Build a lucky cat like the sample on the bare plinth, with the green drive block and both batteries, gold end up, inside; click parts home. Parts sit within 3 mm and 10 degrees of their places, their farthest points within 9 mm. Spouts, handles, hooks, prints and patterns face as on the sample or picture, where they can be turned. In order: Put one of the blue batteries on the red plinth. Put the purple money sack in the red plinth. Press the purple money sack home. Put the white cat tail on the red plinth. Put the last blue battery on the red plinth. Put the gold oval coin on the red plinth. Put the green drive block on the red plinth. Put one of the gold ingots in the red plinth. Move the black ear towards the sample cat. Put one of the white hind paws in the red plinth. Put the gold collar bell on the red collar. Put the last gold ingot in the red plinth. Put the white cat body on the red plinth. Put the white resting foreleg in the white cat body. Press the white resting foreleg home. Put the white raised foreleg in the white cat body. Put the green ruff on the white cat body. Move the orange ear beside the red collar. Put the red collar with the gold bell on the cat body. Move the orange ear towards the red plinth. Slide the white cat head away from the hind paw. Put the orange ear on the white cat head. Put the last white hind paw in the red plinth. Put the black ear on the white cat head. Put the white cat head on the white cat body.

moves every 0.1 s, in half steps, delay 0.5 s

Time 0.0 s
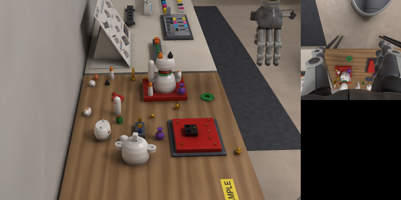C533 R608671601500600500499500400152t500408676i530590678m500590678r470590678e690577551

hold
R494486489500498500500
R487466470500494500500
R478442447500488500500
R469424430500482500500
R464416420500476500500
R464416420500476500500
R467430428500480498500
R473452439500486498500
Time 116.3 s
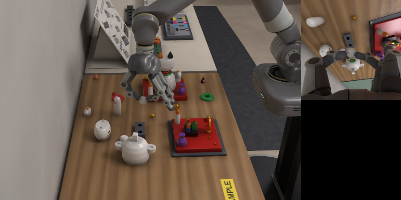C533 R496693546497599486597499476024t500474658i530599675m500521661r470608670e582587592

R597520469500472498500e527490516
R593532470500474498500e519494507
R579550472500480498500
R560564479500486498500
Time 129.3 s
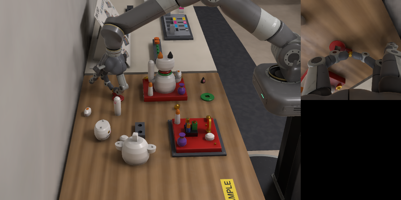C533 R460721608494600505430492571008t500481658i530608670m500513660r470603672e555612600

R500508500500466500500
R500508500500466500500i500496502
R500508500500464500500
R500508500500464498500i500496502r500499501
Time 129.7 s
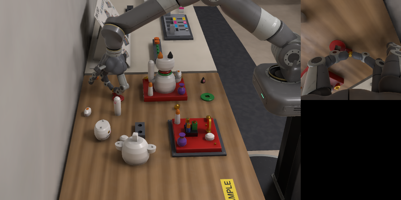C533 R460721608493600505425492566008t500481658i530608670m500513660r470596675e555611601

R502508500500468498500
R502508500500480500500
hold
Ri500498501
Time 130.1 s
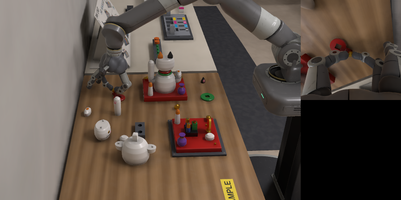C533 R460721608492600503411492544008t500481658i530601674m500513660r470595676e555611604

hold
R500506500500498498500
R500508500500486498500
R502508502500472498500
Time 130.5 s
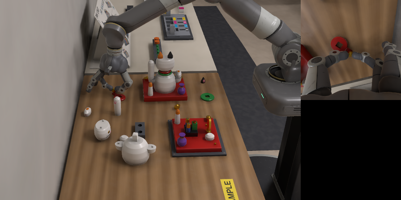C533 R460721608492600502404492527008t500481658i530598675m500513660r470595676e556611606

R502508502500466498500
R500508500500466498500
R500510500500466500500
R500510500498466500500
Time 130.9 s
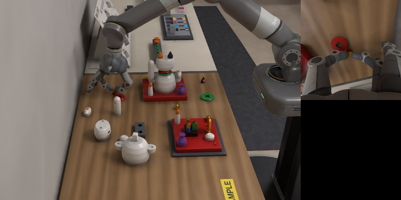C533 R460721608492600501403492525008t500481658i530596676m500513660r470594677e556611606

R500510500498466500500
R500506500500468500500
R500502500500480500500
hold
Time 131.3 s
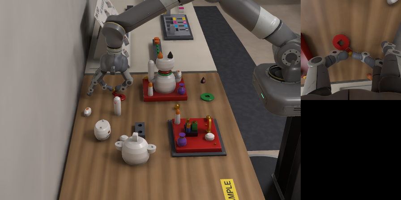C533 R461721608493600499400493500008t500481658i530596676m500513660r470594677e556612609

hold
hold
R500498500502516500500
R500498500502532500500
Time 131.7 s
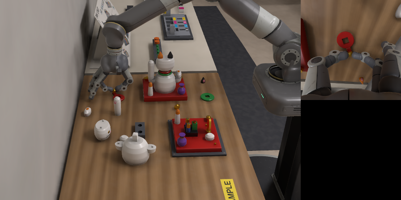C533 R461722608493600497403493477008t500481658i530596676m500513660r470594677e556612612

R500498498500536500500
R500498500500536500500
R500498500500538500500
R500500500500538500500
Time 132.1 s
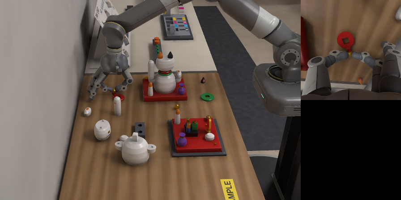C533 R461722608493600497403493477008t500481658i530596676m500513660r470594677e556613612

R500500500500536500500
R500500500502530502500
R500500500502504502500
R500500500500476500500
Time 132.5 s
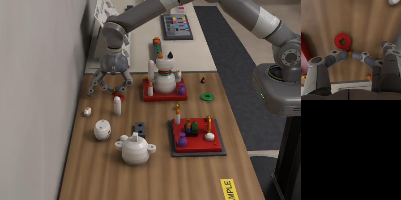C533 R461722608493600500400493505008t500481658i530596676m500513660r470594677e556612609

R500500500500464498500
R500500500500466500500
R500500498500478500500
hold
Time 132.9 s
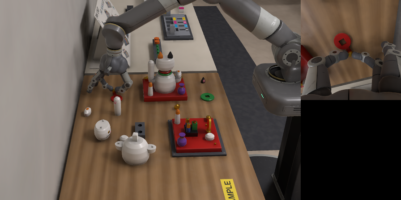C533 R461722608492600502404492528008t500481658i530596676m500513660r470594677e555611605

hold
R500510502t500507496i500501499m500490494r500502499
R500520502t500512493i500503498m500483489r500505498
R500526500t500515491i500502499m500477485r500503498
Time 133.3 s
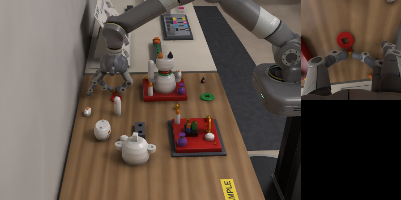C533 R461722608492600500400492505008t500481658i530596676m500512660r470594677e556612608

R500532500i500500499r500501500
Ri500498501m500476485r500498501
R500530502i500497501r500498501
hold
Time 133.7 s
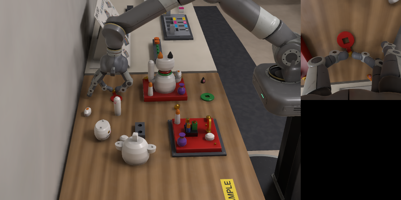C533 R461722608493600500400493503008t500481658i530596676m500513660r470595676e555612608

hold
R500516502t500508497m500487494
R500504500t500500501i500501500m500499500r500501500
R500502500t500498500m500501500
Rt500497500m500503500
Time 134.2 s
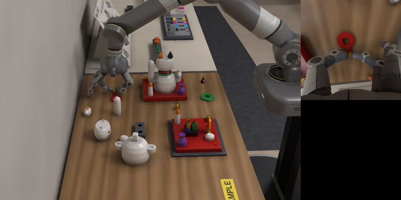C533 R461723608492600500400492503009t500481656i530595676m500513659r470596676e555612608

Rt500495500m500504500
R502498502t500492500i500508496m500511500r500508496
R502482502t500493500i500517490m500512500r500516491
R502466498t500495501i500518489m500509501r500517490
R512458486i500516489r500514490
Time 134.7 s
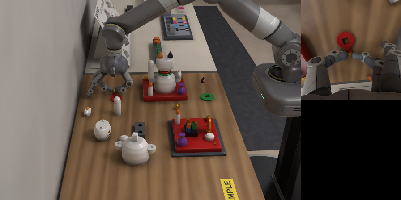C533 R460723608493600500400493503009t500481657i530596676m500513659r470596676e555612608

R528456472500496500500i500513490r500511492
R549460448500490498500i500510492m500501500r500510492
R567468431499484496500r500508493
R578476424499480496500i500504497
